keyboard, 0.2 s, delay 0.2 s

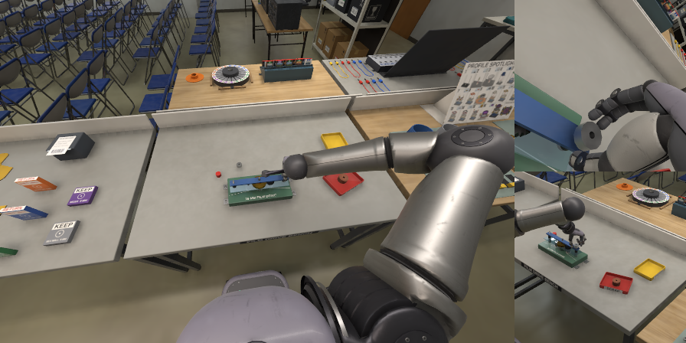R 107 548 371, 0 100 -1, 15 1 99, 34, tips 12 16 104, 20 63 106, 5 63 105, -8 34 55. Base. Head -8 55. Camera 1451, 0 82 57, 100 0 0

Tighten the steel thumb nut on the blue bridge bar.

> r1 q3 x16 thumb 0 2 0 index 0 -3 0 middle 0 -4 0
